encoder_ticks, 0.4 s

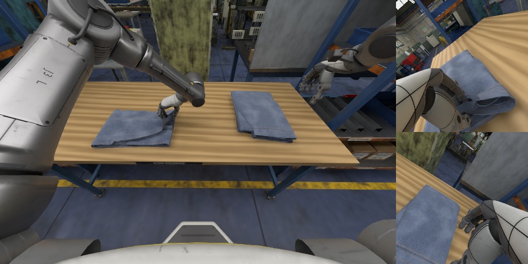R joints 118 100 -110 110 -94 60 -135, 558 -408 250, 0 0 -100, 98 -18 0, 63, tips 12 11 134, 25 91 136, 6 90 136, -11 91 132. L joints 110 25 -122 93 104 -86 166, 649 144 57, 0 11 -99, 0 -99 -11, 21, tips 16 -35 134, 25 -71 135, 6 -74 135, -11 -69 131. Torso joints 630. Base. Head 0 49. Camera 133 -2 525, 66 0 -75, 0 -100 0
3387,3181,797,3297,973,2726,515,63,12,11,134,25,91,136,6,90,136,-11,91,132,3300,2337,655,3109,3229,1067,3936,21,16,-35,134,25,-71,135,6,-74,135,-11,-69,131,630,0,0,2048,2048,2601

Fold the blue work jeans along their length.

3387,3181,797,3296,974,2726,514,64,12,11,134,25,90,136,6,90,136,-11,92,131,3304,2350,690,3114,3250,1116,3935,21,15,-33,134,25,-70,135,6,-71,135,-11,-69,131,629,0,0,2048,2047,2601
